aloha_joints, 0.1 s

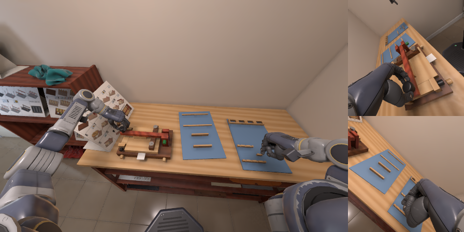R joints 106 42 -52 129 65 -105 -7, 305 -391 261, -1 0 -100, 100 1 -1, 0, tips 21 44 80, 17 48 124, 6 44 75, -10 40 66, -22 38 59. L joints 38 70 -63 44 94 -94 -91, 567 263 160, 0 0 -100, 7 100 0, 27, tips 16 -26 124, 24 -67 125, 6 -68 125, -10 -42 57, -22 -42 51. Torso joints 688. Base. Camera 115 -8 701, 69 -6 -72, -9 -100 0
[0.665, 1.215, -1.107, 0.773, 1.640, -1.643, -1.593, 0.28, 0.016, -0.026, 0.124, 0.024, -0.067, 0.125, 0.006, -0.068, 0.125, -0.010, -0.042, 0.057, -0.022, -0.042, 0.051, 1.855, 0.736, -0.910, 2.245, 1.139, -1.837, -0.121, 0.00, 0.021, 0.044, 0.080, 0.017, 0.048, 0.124, 0.006, 0.044, 0.075, -0.010, 0.040, 0.066, -0.022, 0.038, 0.059, 0.688, 0.000, 0.000, 0.000]

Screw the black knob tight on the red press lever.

[0.702, 1.189, -1.102, 0.840, 1.621, -1.598, -1.496, 0.33, 0.016, -0.023, 0.124, 0.024, -0.071, 0.125, 0.006, -0.071, 0.125, -0.010, -0.042, 0.057, -0.021, -0.041, 0.051, 1.856, 0.736, -0.910, 2.246, 1.140, -1.838, -0.121, 0.00, 0.021, 0.044, 0.080, 0.017, 0.047, 0.125, 0.006, 0.044, 0.074, -0.010, 0.040, 0.067, -0.022, 0.038, 0.059, 0.688, 0.000, 0.000, 0.000]
